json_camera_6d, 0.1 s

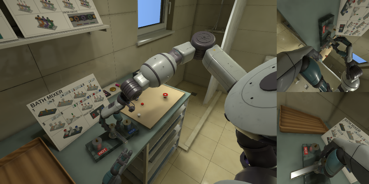R -142 191 774, 2 83 56, -100 5 -3, 25, tips 23 35 153, 35 78 154, 9 84 154. L -52 255 574, 50 -82 27, 3 -29 -96, 119, tips 21 14 152, 30 -130 154, 6 -130 154. Base. Camera 1504, -1 -83 -56
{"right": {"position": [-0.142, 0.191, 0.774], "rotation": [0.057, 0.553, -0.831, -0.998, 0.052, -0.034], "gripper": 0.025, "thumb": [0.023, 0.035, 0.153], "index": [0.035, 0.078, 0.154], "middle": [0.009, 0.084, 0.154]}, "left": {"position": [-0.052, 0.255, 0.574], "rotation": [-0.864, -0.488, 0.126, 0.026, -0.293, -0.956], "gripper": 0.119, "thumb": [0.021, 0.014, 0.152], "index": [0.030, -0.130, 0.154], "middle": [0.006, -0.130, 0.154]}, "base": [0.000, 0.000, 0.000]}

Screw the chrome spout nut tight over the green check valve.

{"right": {"position": [-0.144, 0.190, 0.776], "rotation": [-0.254, 0.549, -0.796, -0.967, -0.126, 0.221], "gripper": 0.011, "thumb": [0.023, 0.061, 0.145], "index": [0.032, 0.064, 0.150], "middle": [0.008, 0.069, 0.149]}, "left": {"position": [-0.052, 0.254, 0.575], "rotation": [-0.863, -0.488, 0.127, 0.026, -0.294, -0.955], "gripper": 0.119, "thumb": [0.021, 0.014, 0.152], "index": [0.030, -0.130, 0.154], "middle": [0.006, -0.130, 0.154]}, "base": [0.000, 0.000, 0.000]}
